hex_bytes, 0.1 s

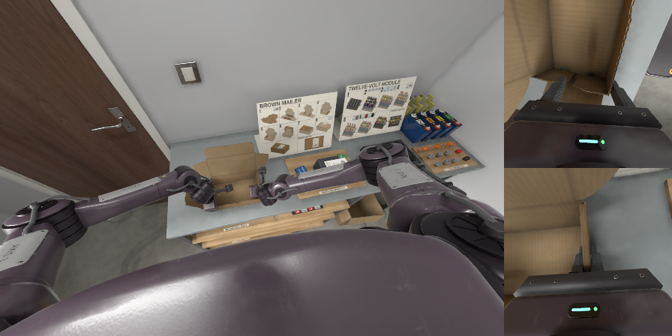R 35 754 364, -10 82 56, 98 0 18, 10. L -175 721 281, -5 97 24, 20 25 -95, 82. Base. Head -12 58. Camera 780, 0 85 53, 100 0 0

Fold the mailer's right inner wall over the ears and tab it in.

7FC80B80C7F68097FED238008008008008008003F2800800800800800
